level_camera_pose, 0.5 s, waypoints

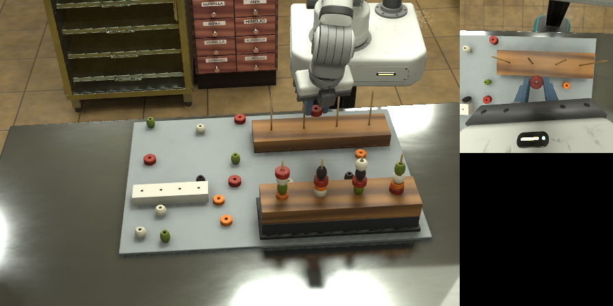R 151 892 1171, -6 93 37, 99 0 16, 27. Camera 1930, -3 65 76, 100 4 0
R538723543494593537599500516027

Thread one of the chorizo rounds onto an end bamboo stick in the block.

R568716550492593537598500521017
